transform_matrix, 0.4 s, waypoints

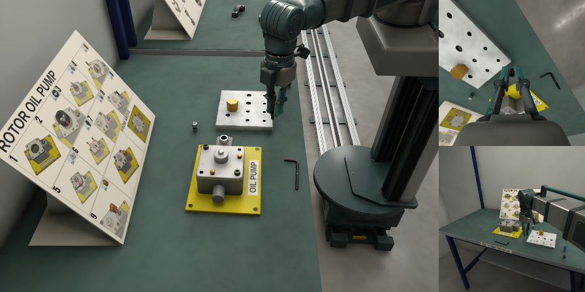R 455 453 938, 0 0 -100, -77 63 0, 11. Base. Camera 502 1197 1477, 10 -74 -67, -99 -10 -3
matrix: -0.634 -0.773 -0.002 0.455 -0.773 0.634 -0.002 0.453 0.003 0.000 -1.000 0.938; gripper: 0.011
base: 0.000 0.000 0.000

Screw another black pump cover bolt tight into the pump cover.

matrix: 0.263 -0.965 0.003 0.498 -0.965 -0.263 0.002 0.527 -0.002 -0.003 -1.000 0.958; gripper: 0.000
